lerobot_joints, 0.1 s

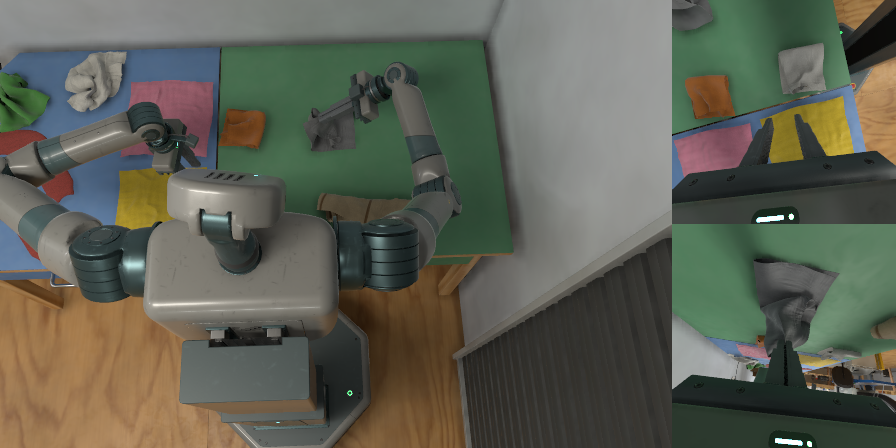R joints 31 24 -22 76 81 -88 102, 621 -141 914, -5 77 -64, -100 -7 0, 2. L joints 51 52 -71 127 68 -84 -27, 442 206 963, -2 -18 -98, -99 13 -1, 40. Torso joints 871. Base. Camera -215 -135 2357, 34 -2 -94, -3 -100 1
{"right_j1.pos": 30.8, "right_j2.pos": 24.1, "right_j3.pos": -22.1, "right_j4.pos": 76.0, "right_j5.pos": 80.9, "right_j6.pos": -87.5, "right_j7.pos": 102.1, "right_grip.pos": 2, "left_j1.pos": 51.2, "left_j2.pos": 52.2, "left_j3.pos": -71.4, "left_j4.pos": 127.1, "left_j5.pos": 68.1, "left_j6.pos": -83.8, "left_j7.pos": -27.3, "left_grip.pos": 31, "t1.pos": 870.8, "forward.pos": 0.0, "left.pos": 0.0, "turn_left.pos": 0.0}

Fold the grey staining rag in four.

{"right_j1.pos": 30.0, "right_j2.pos": 24.1, "right_j3.pos": -19.4, "right_j4.pos": 69.9, "right_j5.pos": 85.4, "right_j6.pos": -87.7, "right_j7.pos": 95.2, "right_grip.pos": 1, "left_j1.pos": 51.2, "left_j2.pos": 52.1, "left_j3.pos": -71.4, "left_j4.pos": 127.0, "left_j5.pos": 68.1, "left_j6.pos": -83.9, "left_j7.pos": -27.3, "left_grip.pos": 31, "t1.pos": 870.8, "forward.pos": 0.0, "left.pos": -0.1, "turn_left.pos": 0.0}
